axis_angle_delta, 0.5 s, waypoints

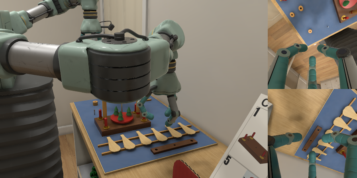R 492 -288 143, -1 0 -100, 0 100 0, 49, tips 0 -34 136, 27 16 133, -27 16 133. L 406 194 267, 0 0 -100, 0 -100 0, 28, tips 0 22 146, 19 -11 147, -19 -11 147. Base. Camera 179 -814 447, 37 87 -32, 92 -39 0

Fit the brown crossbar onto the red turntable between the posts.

right position: 5.0 3.9 -8.7; rotation: 0.12 -0.99 0.12 0.4; gripper: 4.3; thumb: 0.0 0.3 -0.4; index: 0.0 0.0 0.0; middle: 0.0 0.0 0.0
left position: 0.0 0.0 0.0; gripper: 2.8; thumb: 0.0 -0.1 0.0; index: 0.0 0.0 0.0; middle: 0.0 0.0 0.0
base: 0.0 0.0 0.0
